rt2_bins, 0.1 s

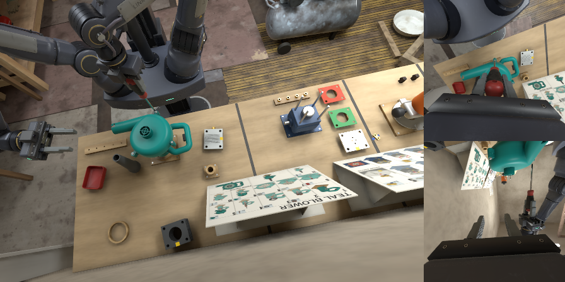R 405 -196 336, 18 98 -7, -98 18 -1, 45. L 276 27 350, 0 0 -100, 42 91 0, 32. Base. Camera 714 242 888, -36 -3 -93, 19 98 -10

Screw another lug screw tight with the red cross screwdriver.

0 128 128 128 128 128 128 150 128 128 128 126 128 174 191 128 128 128
